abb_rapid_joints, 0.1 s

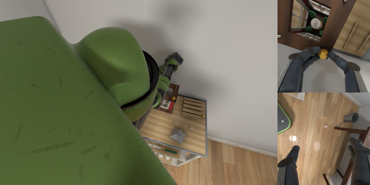R joints 21 -21 111 0 -105 -1, 340 -316 111, 40 -15 -90, 85 -31 43, 126, tips 0 -75 146, 12 74 147, -12 74 147. L joints 39 34 59 -36 -107 -72, 482 620 211, 4 -1 -100, -89 44 -4, 17, tips 0 18 145, 12 -17 146, -12 -16 146. Torso joints 842. Base. Head 68 55. Camera 61 69 998, 22 54 -82, 93 -38 0
T_ROB_R: MoveAbsJ [20.6,-20.9,110.9,0.0,-104.7,-0.5], vmax, fine, tool0;
T_ROB_R: g_MoveTo 126.1;
T_ROB_R: Set_thumb [0.0,-74.9,145.6];
T_ROB_R: Set_index [11.5,73.7,146.7];
T_ROB_R: Set_middle [-11.5,73.7,146.7];
T_ROB_L: MoveAbsJ [39.0,34.0,59.5,-36.0,-107.2,-72.0], vmax, fine, tool0;
T_ROB_L: g_MoveTo 17.4;
T_ROB_L: Set_thumb [0.0,18.0,144.7];
T_ROB_L: Set_index [11.5,-16.7,146.0];
T_ROB_L: Set_middle [-11.5,-16.1,146.2];
Set_torso [842.2];
Set_base [0.0,0.0,0.0];
Set_head [67.7,54.6];

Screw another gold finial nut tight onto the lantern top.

T_ROB_R: Set_index [11.5,73.6,146.8];
T_ROB_R: Set_middle [-11.5,73.6,146.8];
T_ROB_L: MoveAbsJ [38.9,32.8,61.6,-37.1,-104.6,-77.5], vmax, fine, tool0;
T_ROB_L: g_MoveTo 2.4;
T_ROB_L: Set_thumb [0.0,11.4,142.4];
T_ROB_L: Set_index [11.5,-11.9,144.5];
T_ROB_L: Set_middle [-11.5,-11.0,144.6];
Set_base [-0.1,0.1,0.0];
